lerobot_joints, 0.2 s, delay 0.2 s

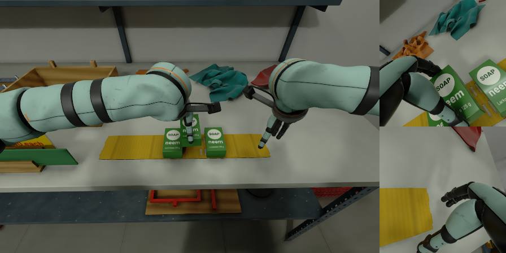R joints 110 70 -84 109 115 -110 148, 566 -216 53, -16 19 -97, 64 -73 -24, 76, tips 13 -6 105, 18 83 105, 3 83 106. L joints 103 44 -67 105 87 -99 122, 590 -1 79, 1 -20 -98, -100 -7 0, 81, tips 12 12 103, 17 -85 105, 3 -86 106. Torso joints 106. Base. Head 0 26. Camera 258 -1 404, 71 0 -70, 0 -100 0
{"right_j1.pos": 110.3, "right_j2.pos": 69.7, "right_j3.pos": -84.5, "right_j4.pos": 108.6, "right_j5.pos": 115.1, "right_j6.pos": -109.8, "right_j7.pos": 147.7, "right_grip.pos": 95, "right_thumb_x.pos": 12.7, "right_thumb_y.pos": -5.5, "right_thumb_z.pos": 104.6, "right_index_x.pos": 18.0, "right_index_y.pos": 83.3, "right_index_z.pos": 105.4, "right_middle_x.pos": 3.4, "right_middle_y.pos": 83.2, "right_middle_z.pos": 105.6, "left_j1.pos": 103.2, "left_j2.pos": 44.4, "left_j3.pos": -67.3, "left_j4.pos": 104.6, "left_j5.pos": 86.8, "left_j6.pos": -99.0, "left_j7.pos": 121.8, "left_grip.pos": 100, "left_thumb_x.pos": 12.2, "left_thumb_y.pos": 11.8, "left_thumb_z.pos": 102.5, "left_index_x.pos": 17.5, "left_index_y.pos": -84.5, "left_index_z.pos": 105.0, "left_middle_x.pos": 3.3, "left_middle_y.pos": -85.9, "left_middle_z.pos": 105.9, "t1.pos": 106.2, "forward.pos": 0.0, "left.pos": 0.0, "turn_left.pos": 0.0, "pan.pos": -0.1, "tilt.pos": 25.6}

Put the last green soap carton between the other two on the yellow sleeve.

{"right_j1.pos": 110.3, "right_j2.pos": 69.7, "right_j3.pos": -84.5, "right_j4.pos": 108.6, "right_j5.pos": 115.1, "right_j6.pos": -109.8, "right_j7.pos": 147.7, "right_grip.pos": 94, "right_thumb_x.pos": 12.8, "right_thumb_y.pos": -5.3, "right_thumb_z.pos": 104.6, "right_index_x.pos": 17.9, "right_index_y.pos": 83.3, "right_index_z.pos": 105.4, "right_middle_x.pos": 3.5, "right_middle_y.pos": 83.4, "right_middle_z.pos": 105.5, "left_j1.pos": 102.1, "left_j2.pos": 44.2, "left_j3.pos": -66.7, "left_j4.pos": 105.5, "left_j5.pos": 85.8, "left_j6.pos": -97.2, "left_j7.pos": 119.1, "left_grip.pos": 86, "left_thumb_x.pos": 13.0, "left_thumb_y.pos": -8.8, "left_thumb_z.pos": 107.4, "left_index_x.pos": 16.8, "left_index_y.pos": -68.0, "left_index_z.pos": 106.9, "left_middle_x.pos": 3.3, "left_middle_y.pos": -82.6, "left_middle_z.pos": 106.3, "t1.pos": 106.3, "forward.pos": -0.1, "left.pos": -0.2, "turn_left.pos": 0.0, "pan.pos": -0.2, "tilt.pos": 25.6}
